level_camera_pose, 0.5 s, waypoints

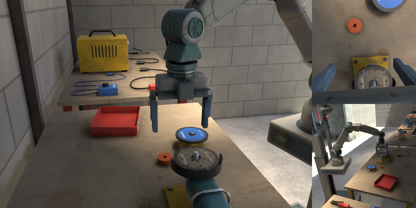R 56 275 574, 0 100 0, 99 0 17, 110. Camera 424, 0 36 93, 100 1 0
R514569394500600500599500517110

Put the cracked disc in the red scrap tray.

R520569380501600500599500517110
